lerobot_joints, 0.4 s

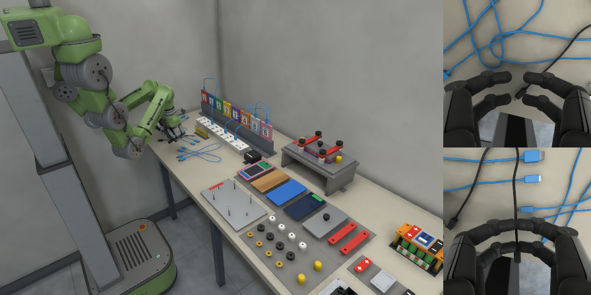R joints -30 10 -8 117 113 154 -140, 409 -12 863, 8 2 -100, 25 -97 0, 0, tips 19 -7 131, 18 5 132, -18 7 131, -18 -8 131. L joints -11 -21 36 98 50 -139 169, 408 143 849, 8 3 -100, 28 -96 0, 14, tips 18 15 130, 18 -15 130, -18 -16 131, -18 15 130. Torso joints 739. Base. Camera -32 -1146 1557, 45 71 -54, 83 -56 -5
{"right_j1.pos": -30.4, "right_j2.pos": 10.2, "right_j3.pos": -7.6, "right_j4.pos": 117.0, "right_j5.pos": 113.3, "right_j6.pos": 153.9, "right_j7.pos": -139.9, "right_grip.pos": 0, "right_thumb_x.pos": 18.5, "right_thumb_y.pos": -7.0, "right_thumb_z.pos": 131.4, "right_index_x.pos": 18.4, "right_index_y.pos": 5.2, "right_index_z.pos": 131.8, "right_middle_x.pos": -18.4, "right_middle_y.pos": 6.9, "right_middle_z.pos": 130.8, "right_ring_x.pos": -18.4, "right_ring_y.pos": -8.3, "right_ring_z.pos": 130.8, "left_j1.pos": -11.3, "left_j2.pos": -21.2, "left_j3.pos": 35.9, "left_j4.pos": 97.9, "left_j5.pos": 50.4, "left_j6.pos": -138.7, "left_j7.pos": 169.4, "left_grip.pos": 11, "left_thumb_x.pos": 18.4, "left_thumb_y.pos": 15.0, "left_thumb_z.pos": 130.4, "left_index_x.pos": 18.4, "left_index_y.pos": -14.9, "left_index_z.pos": 130.5, "left_middle_x.pos": -18.4, "left_middle_y.pos": -15.6, "left_middle_z.pos": 130.7, "left_ring_x.pos": -18.4, "left_ring_y.pos": 15.4, "left_ring_z.pos": 130.4, "t1.pos": 739.3, "forward.pos": 0.0, "left.pos": 0.0, "turn_left.pos": 0.0}

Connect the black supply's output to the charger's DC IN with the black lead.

{"right_j1.pos": -30.4, "right_j2.pos": 10.2, "right_j3.pos": -7.6, "right_j4.pos": 117.0, "right_j5.pos": 113.3, "right_j6.pos": 154.0, "right_j7.pos": -140.0, "right_grip.pos": 0, "right_thumb_x.pos": 18.5, "right_thumb_y.pos": -2.4, "right_thumb_z.pos": 128.0, "right_index_x.pos": 18.4, "right_index_y.pos": -2.3, "right_index_z.pos": 127.4, "right_middle_x.pos": -18.4, "right_middle_y.pos": 0.5, "right_middle_z.pos": 127.2, "right_ring_x.pos": -18.4, "right_ring_y.pos": -2.3, "right_ring_z.pos": 127.8, "left_j1.pos": -14.7, "left_j2.pos": -17.1, "left_j3.pos": 34.2, "left_j4.pos": 93.9, "left_j5.pos": 55.3, "left_j6.pos": -142.5, "left_j7.pos": 144.8, "left_grip.pos": 11, "left_thumb_x.pos": 18.4, "left_thumb_y.pos": 15.4, "left_thumb_z.pos": 130.7, "left_index_x.pos": 18.4, "left_index_y.pos": -15.1, "left_index_z.pos": 130.6, "left_middle_x.pos": -18.4, "left_middle_y.pos": -15.2, "left_middle_z.pos": 130.5, "left_ring_x.pos": -18.4, "left_ring_y.pos": 15.7, "left_ring_z.pos": 130.4, "t1.pos": 739.3, "forward.pos": 0.0, "left.pos": 0.0, "turn_left.pos": 0.0}
